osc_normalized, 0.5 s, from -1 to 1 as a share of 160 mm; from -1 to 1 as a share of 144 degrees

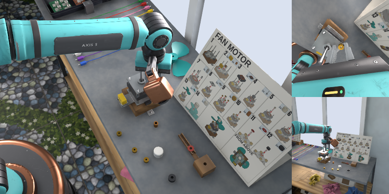R 711 99 129, 0 0 -100, 94 -35 0, 25. Camera 542 -517 926, 13 57 -81, 97 -23 0

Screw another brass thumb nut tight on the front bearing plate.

[-0.046, -0.140, 0.207, 0.000, 0.001, 0.077, 0.42]
